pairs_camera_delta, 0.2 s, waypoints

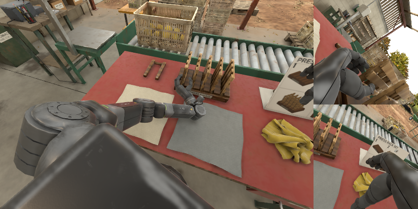R 396 -50 317, 1 57 82, 60 -66 45, 96, tips 15 -12 123, 21 106 124, 4 106 125, -13 107 122, -28 104 102. L 171 -160 720, 29 -87 40, 96 27 -10, 38, tips 15 -20 124, 21 -74 125, 4 -73 125, -12 -74 122, -27 -76 110. Base. Head 37 54. Camera 1419, -1 -57 -82

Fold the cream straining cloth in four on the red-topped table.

R: position x=+0 y=+0 z=+0 rotation rx=+0.0 ry=+0.1 rz=-0.1 | L: position x=-15 y=+20 z=-25 rotation rx=-1.5 ry=+1.5 rz=-0.4 grip=+1 thumb thumb_x=+0 thumb_y=+0 thumb_z=+0 index index_x=+0 index_y=+0 index_z=+0 middle middle_x=+0 middle_y=-1 middle_z=+0 ring ring_x=+0 ring_y=+0 ring_z=+0 little little_x=+0 little_y=-1 little_z=+0 | base forward=+0 left=+0 turn_left=+0.0
